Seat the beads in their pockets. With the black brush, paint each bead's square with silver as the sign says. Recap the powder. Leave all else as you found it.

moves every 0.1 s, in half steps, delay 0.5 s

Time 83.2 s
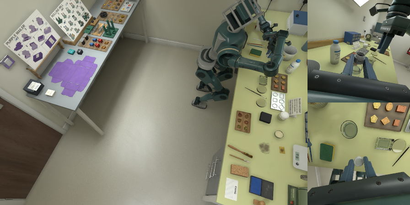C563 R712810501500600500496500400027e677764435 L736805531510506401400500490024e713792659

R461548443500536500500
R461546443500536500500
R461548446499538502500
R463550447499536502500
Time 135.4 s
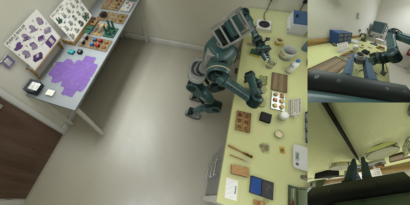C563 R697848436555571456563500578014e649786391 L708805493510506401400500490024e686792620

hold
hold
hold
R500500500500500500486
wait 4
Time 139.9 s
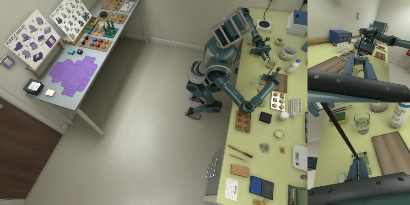C563 R711833470523571567594500467005e640803386 L708805492510506401400500490024e686792620

hold
R500502500
R500506500
R500508500
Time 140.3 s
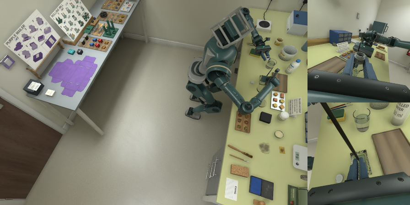C563 R711835470523571567594500467005e640804386 L708805493510506401400500490024e686792620

R500506500
R500500500
hold
hold
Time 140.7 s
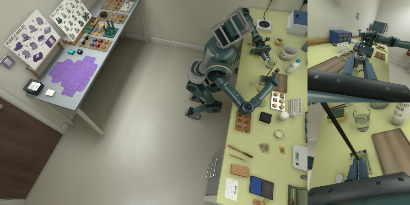C563 R711836470523571567594500467005e640804386 L708806493510506401400500490024e686792620

hold
hold
hold
R500500503
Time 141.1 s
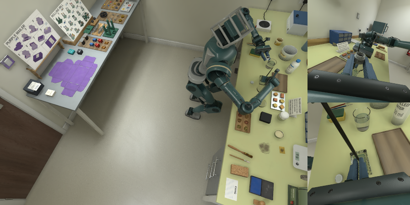C563 R711836470523571567594500467005e640804386 L708806493510506401400500490024e686792620

R502498507
R502498507
hold
R498500499
R497500495
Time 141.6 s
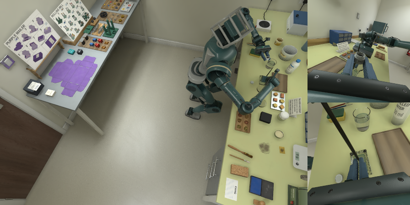C563 R711836470523571567594500467005e640804386 L708806493510506401400500490024e686792620

R498500493
R498500493
R500500497
R500500503
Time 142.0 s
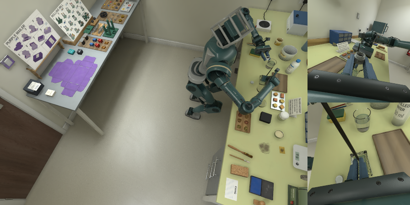C563 R711836471523571567595500467005e641804387 L708805493510506401400500490024e686792620

R502500504
hold
hold
hold
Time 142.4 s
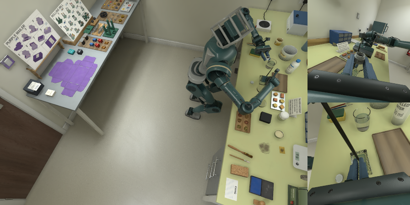C563 R711836470523571567594500467005e640804386 L708805493510506401400500490024e686792620

R500486500
R500470500
R500444500
R499420502
R499400502
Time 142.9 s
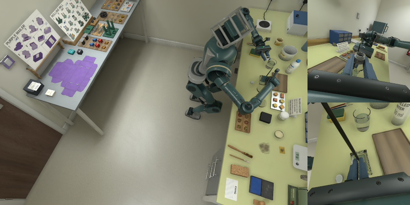C563 R711836470523571567594500467005e640804386 L708805493510506401400500490024e686792620

R499394502
R500394500
R499392502
R498392509502502501500
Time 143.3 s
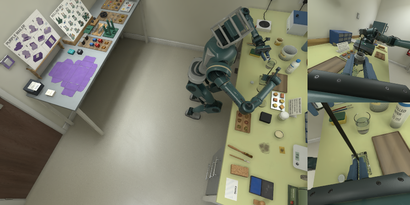C563 R711829470523571567594500467005e641801386 L708806492510506401400500490024e686792620

R498400522
R495426555
R492456583
R491484592
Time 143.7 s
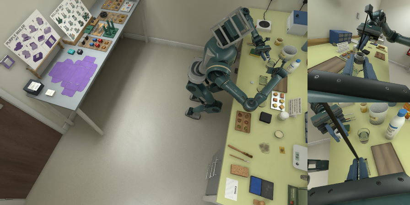C563 R711804470523571567594500467005e645788388 L708805492510506401400500490024e686792620

R490500587
R493510561
R497512533
R498508512
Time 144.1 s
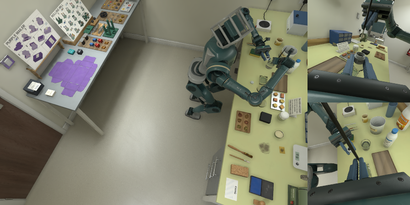C563 R710785479523571567594500467005e652778395 L708805492510506401400500490024e686792620

hold
hold
hold
R501514498
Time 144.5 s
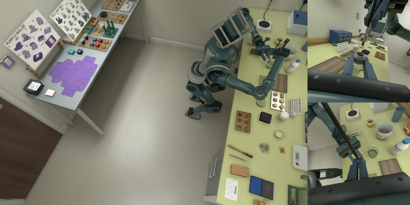C563 R708785495523571566594500467005e657775401 L708806493510506401400500490024e686792620

R500526497
R498532499
R500528500
R501518498
hold
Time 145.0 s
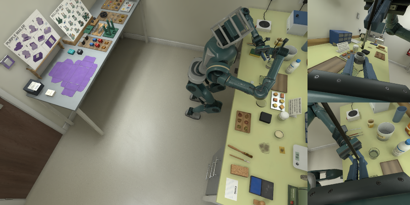C563 R708786495523571567594500467005e657776400 L708805493510506401400500490024e686792620

hold
R502500501
hold
R499500502
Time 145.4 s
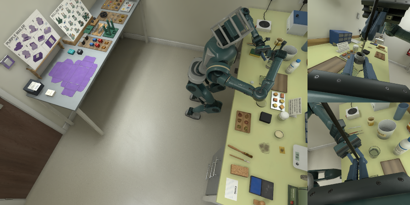C563 R708792495523571567594500467005e657779399 L708805493510506401400500490024e686792620

hold
hold
hold
hold
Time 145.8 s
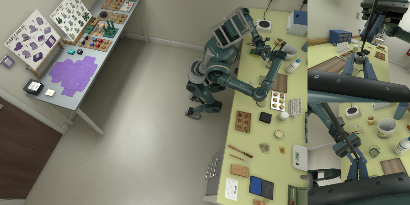C563 R708792495523571567594501467005e657779399 L708805493510506401400500490024e686792620

R500486497
R498472496
R496464486
R492462465
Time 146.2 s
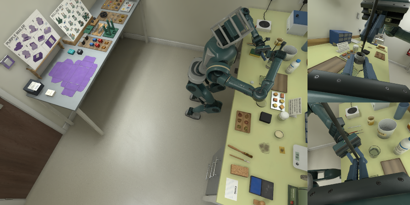C563 R708792495523571567594500467005e657779399 L708805493510506401400500490024e686792620

R487476433
R480500410
R477526403
R479544404500500500500
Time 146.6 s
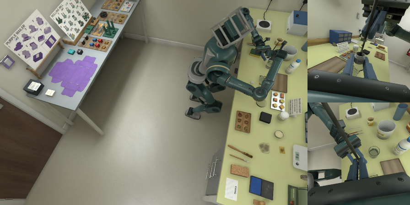C563 R708788494523571567594501467005e656777399 L708805493510506401400500490024e686792620

R480554410
R480560413
R480562413
R482562414
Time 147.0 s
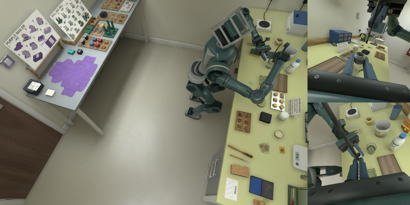C563 R704785479524570567594500466005e646780389 L708806493510506401400500490024e686792620

R482562414
R482562414
R482562414
R482562414499500502500
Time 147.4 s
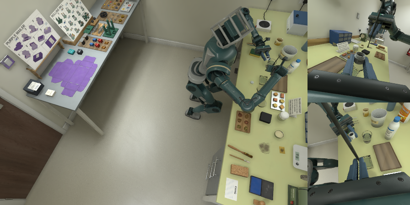C563 R700798459524570567594500466005e630790379 L708805493510506401400500490024e686792620

R482562414
R484560421
R488558442
R491556463
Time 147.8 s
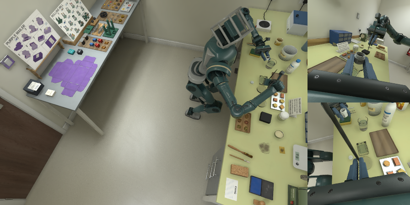C563 R696811440524570567594500466005e615795375 L708805492510506401400500490024e686792620

R495544483
R499532494
R501518498
hold
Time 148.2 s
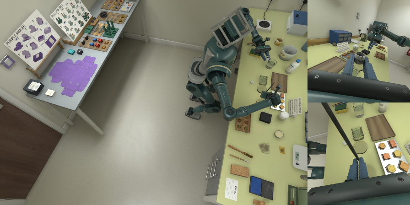C563 R692825422524570567594500466005e605798374 L708805493510506401400500490024e686792620

hold
hold
R500500500
R500504497
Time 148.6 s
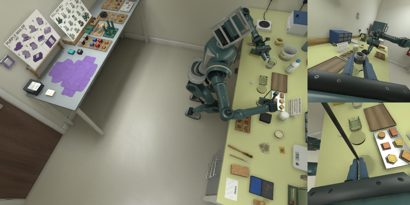C563 R691833419524571567594500466005e603800374 L708805493510506401400500490024e686792620

R500506497
R500506497
R500506500
R500500500
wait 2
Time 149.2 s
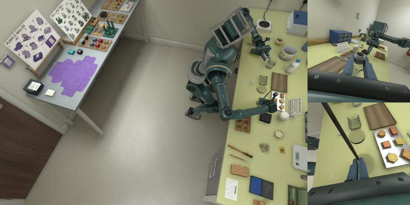C563 R691834418524571567594500466005e603800374 L708806492510506401400500490024e686792620

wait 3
R501500498
R512500494
R523502490
R533504488
R533504488
R507506498
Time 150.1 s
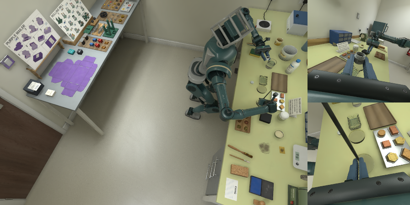C563 R691834418524571567594500466005e603800374 L708805493510506401400500490024e686792620

R478506508
R459504513
R462504513
R490504503
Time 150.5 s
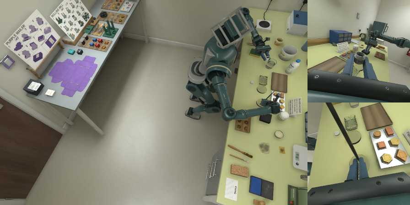C563 R696834416524570567594501466005e608801375 L708805493510506401400500490024e686792620

R522504492
R538504487
R536504487
R508504496
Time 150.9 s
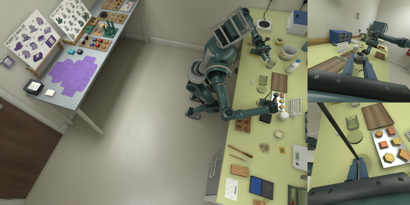C563 R691834418525570567594500466005e603800374 L708806493510506401400500490024e686792620

R478504508
R460504515
R462504513
R490502503
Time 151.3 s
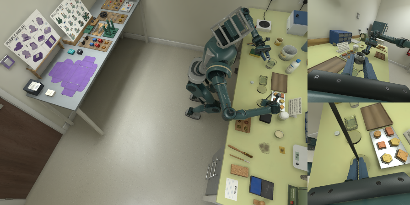C563 R697834416523570567594501466005e609801375 L708805493510506401400500490024e686792620

R522502492
R538502487
R536504487
R507504498
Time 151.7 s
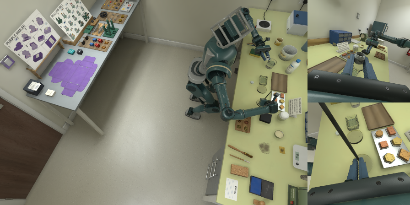C563 R691834418525570567594500466005e603800374 L708805493510506401400500490024e686792620

R477504507
R459504513
R462504513
R490504503
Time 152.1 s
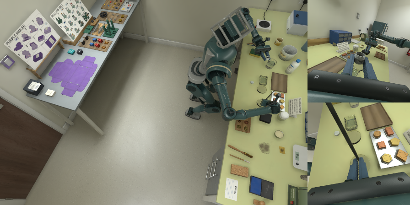C563 R697834416523570567594501466005e610802375 L708805493510506401400500490024e686792620

R522504492
R538504487
R536504487
R507502498
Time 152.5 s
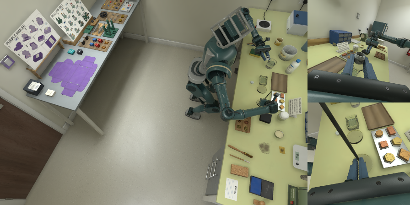C563 R691834418525570567594500466005e603800374 L708805493510506401400500490024e686792620

R477504507
R459504513
R462502513
R492502504
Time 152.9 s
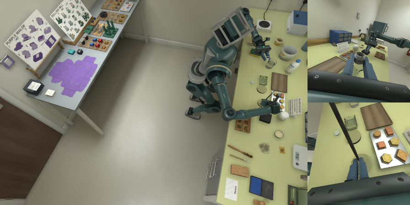C563 R697835416523570567594501466005e610802375 L708805493510506401400500490024e686792620

R523502493
R538504487
R536504487
R507504498
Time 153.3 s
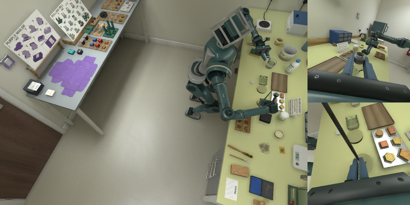C563 R691835418524570567594500466005e603800374 L708805493510506401400500490024e686792620

R477504507
R467504509
R473504509
hold
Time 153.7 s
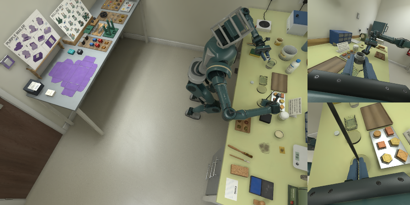C563 R697835416523570567594501466005e610802375 L708805493510506401400500490024e686792620

R493504502
hold
hold
R497492500
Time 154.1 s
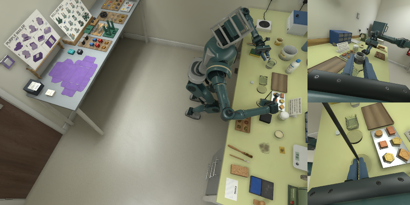C563 R693835417525570567594500466005e606801374 L708805493510506401400500490024e686792620

R500482500
R516468492
R536464483
R560476473
R579492465
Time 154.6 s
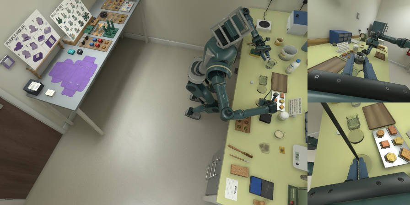C563 R692835418524570567594500466005e604801374 L708805493510506401400500490024e686792620

R580502464500500500500
R568504469
R541510481
R520516491498500499500
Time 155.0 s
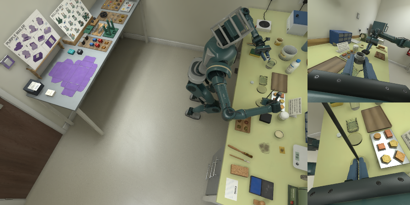C563 R697828415524571567594500466005e612801375 L708805493510506401400500490024e686792620

R507512495
hold
hold
hold
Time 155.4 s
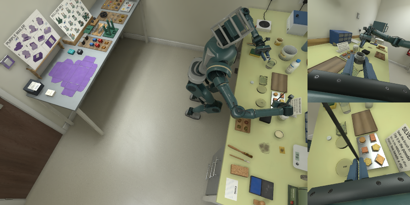C563 R713829408523570567594501467005e627802379 L708805493510506401400500490024e686792620

R502504501
R505512504
R508514503
R511510499
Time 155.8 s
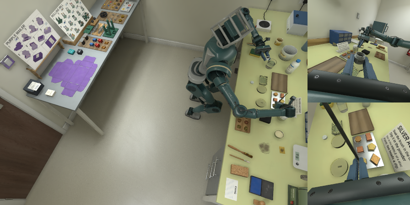C563 R714830407523571567594500467005e628802380 L708805493510506401400500490024e686792620

R514510496499500502500
R518508494
R512506494
R496504499
R482504506
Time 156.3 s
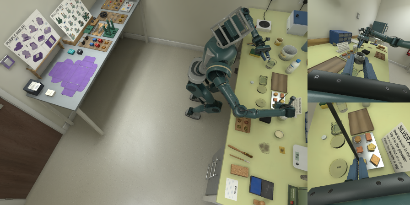C563 R715832408523570567594500467005e629803380 L708805493510506401400500490024e686792620

R477504507
hold
R504504498
R518504494
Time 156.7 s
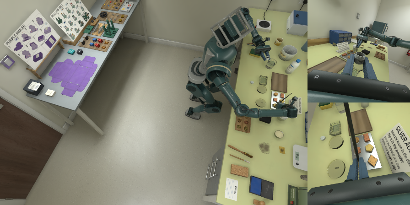C563 R718832407523570567594501467005e631803381 L708806493510506401400500490024e686792620

R525504491
hold
R494504501
R481504505
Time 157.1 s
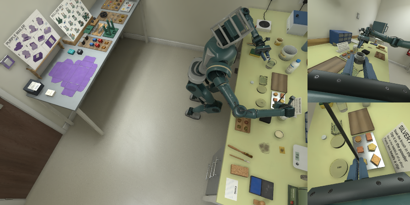C563 R714832408524571567594500467005e628803380 L708805493510506401400500490024e686792620

R475504509
hold
R504504501
R518504499
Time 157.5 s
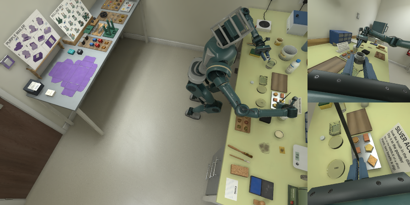C563 R718832407523571567594501467005e631803381 L708806493510506401400500490024e686792620

R527504498
hold
R498504503
R481504508
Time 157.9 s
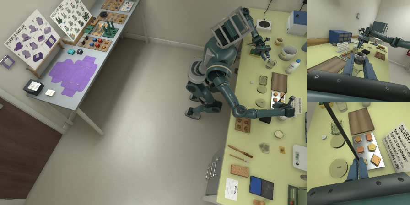C563 R715832408524571567594500467005e628803380 L708805493510506401400500490024e686792620

R475504509
hold
R504504498
R518504494
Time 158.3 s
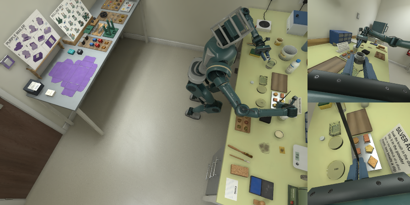C563 R718832408523571567594501467005e631803381 L708806493510506401400500490024e686792620

R523502490
hold
R496504502
R481504508
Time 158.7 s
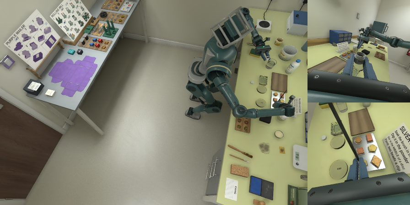C563 R715832410524571567594500467005e629803380 L708805493510506401400500490024e686792620

R475504509
hold
R504504501
R521502499
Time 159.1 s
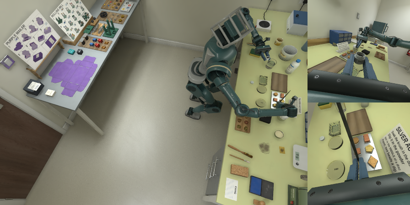C563 R718832408523571567594501467005e631803381 L708806493510506401400500490024e686792620

R525502497
R517502498
R498502503
R483502509
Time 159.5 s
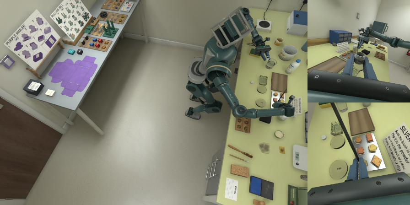C563 R715832410523571567594500467005e629803380 L708805493510506401400500490024e686792620

R475502509
R486504504
R506504499
R519502495
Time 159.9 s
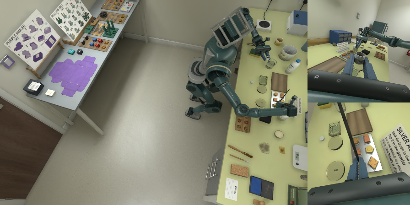C563 R718833410523571567594501467005e631803381 L708806493510506401400500490024e686792620

R524502489
R515504494
R496502502
R482502506
